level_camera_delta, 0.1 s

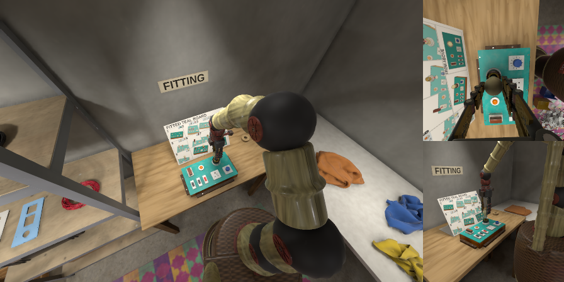R 32 754 463, 0 100 0, 41 0 -91, 43. Base. Camera 914, 0 80 60, 100 0 0

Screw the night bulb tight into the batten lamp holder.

R500503500500500500495 B500500500
